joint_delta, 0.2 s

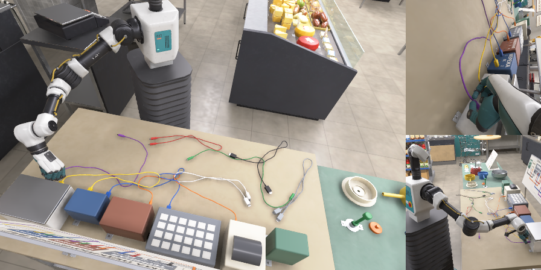R joints 10 64 71 77 -58 -83, 431 -669 40, 21 -49 -85, 64 72 -26, 0, tips 18 36 106, 19 56 107, 7 44 67, -10 41 60, -22 41 54. Torso joints 328. Base. Camera 1119 -371 910, -55 35 -75, 47 88 7

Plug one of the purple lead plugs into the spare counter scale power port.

R456525548484537625508t499494501i498507501m499500507r500500503l501499504 B500500500
